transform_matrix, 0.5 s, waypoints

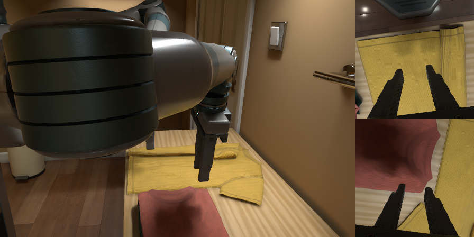R 551 -240 892, -1 14 -99, 0 99 14, 36. L 443 -29 874, 0 0 -100, 0 100 0, 42. Base. Camera 394 -762 1215, 17 93 -34, 99 -17 3
right matrix: -1.000 -0.002 -0.009 0.551 -0.003 0.990 0.140 -0.240 0.009 0.140 -0.990 0.892; gripper: 0.036
left matrix: -1.000 -0.005 0.003 0.443 -0.005 1.000 0.004 -0.029 -0.003 0.004 -1.000 0.874; gripper: 0.042
base: 0.000 0.000 0.000

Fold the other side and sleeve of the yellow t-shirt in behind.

right matrix: -1.000 0.004 0.000 0.683 0.004 1.000 0.003 -0.230 0.000 0.003 -1.000 0.855
left matrix: -1.000 -0.004 -0.002 0.392 -0.004 1.000 0.003 -0.117 0.002 0.003 -1.000 0.850
